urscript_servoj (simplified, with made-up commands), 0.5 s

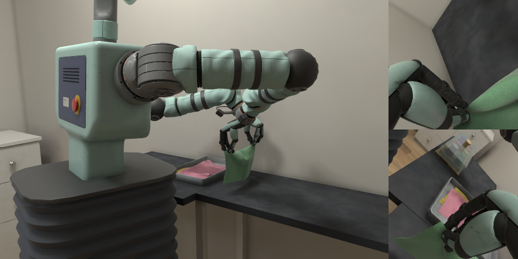R joints 83 53 -87 105 127 -51 -35, 407 -55 144, 0 0 -100, -22 98 0, 0, tips 15 40 100, 18 50 104, 4 32 102. L joints 60 21 -41 78 79 -78 1, 563 -12 142, 14 3 -99, -37 93 -2, 0, tips 12 -29 105, 17 -38 104, 3 -37 104. Torso joints 284. Base. Camera -342 -931 429, 56 81 -18, 82 -57 -2
right: servoj([1.4429, 0.9283, -1.5134, 1.8381, 2.2165, -0.8967, -0.6084])
right: rq_move(255)
right: set_thumb([0.015, 0.040, 0.100])
right: set_index([0.018, 0.050, 0.104])
right: set_middle([0.004, 0.032, 0.102])
left: servoj([1.0499, 0.3739, -0.7114, 1.3595, 1.3858, -1.3645, 0.0224])
left: rq_move(255)
left: set_thumb([0.012, -0.029, 0.105])
left: set_index([0.017, -0.038, 0.104])
left: set_middle([0.003, -0.037, 0.104])
set_torso([0.284])
set_base([0.000, 0.000, 0.0000])

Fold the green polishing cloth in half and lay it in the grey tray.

right: servoj([1.4336, 0.8507, -1.5116, 1.7539, 2.2117, -0.8998, -0.6172])
right: set_thumb([0.015, 0.044, 0.099])
right: set_index([0.017, 0.044, 0.102])
right: set_middle([0.004, 0.033, 0.102])
left: servoj([1.0159, 0.4023, -0.7053, 1.3630, 1.3373, -1.3065, -0.0768])
left: set_thumb([0.014, -0.047, 0.098])
left: set_index([0.016, -0.027, 0.099])
left: set_middle([0.004, -0.033, 0.102])
